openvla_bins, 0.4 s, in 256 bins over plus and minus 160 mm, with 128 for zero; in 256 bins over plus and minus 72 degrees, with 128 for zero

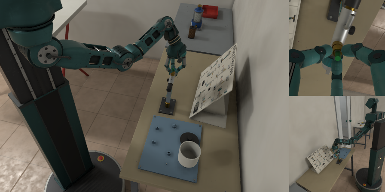R 152 -139 1162, -2 71 70, -90 -33 30, 18, tips 0 -17 153, 15 9 152, -15 8 152. Base. Camera 1735, 2 -71 -70

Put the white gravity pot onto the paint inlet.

129 124 121 128 128 128 46 128 124 128 131 130 128 124 131 128 128 128 128
